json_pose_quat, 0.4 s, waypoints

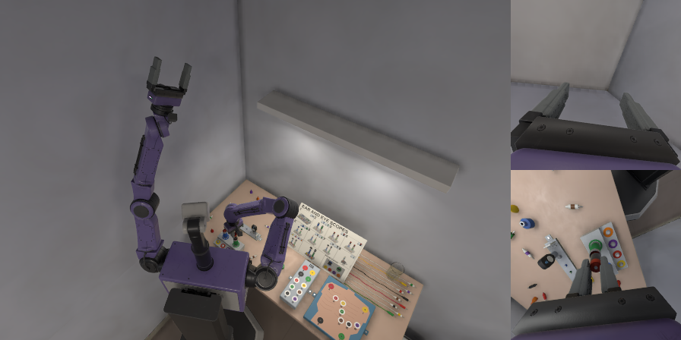R 383 -30 153, 0 0 -100, -72 69 0, 20. L 340 89 1160, 36 -32 87, 69 -54 -48, 94. Base. Camera -432 -293 1577, 67 12 -73, 16 -99 -1
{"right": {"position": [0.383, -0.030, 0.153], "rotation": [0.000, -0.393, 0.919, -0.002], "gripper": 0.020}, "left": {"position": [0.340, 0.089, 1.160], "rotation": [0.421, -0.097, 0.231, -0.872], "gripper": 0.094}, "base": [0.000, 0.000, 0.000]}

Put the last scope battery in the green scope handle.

{"right": {"position": [0.385, -0.031, 0.148], "gripper": 0.000}}
